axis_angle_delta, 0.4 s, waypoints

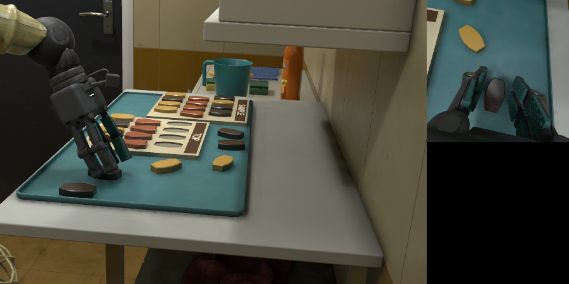R 729 -295 38, 48 -2 -88, -4 -100 0, 47. Camera 1108 -1146 390, -20 93 -32, 97 23 5

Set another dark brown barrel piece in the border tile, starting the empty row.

position: -0.1 0.0 0.0; gripper: 2.9
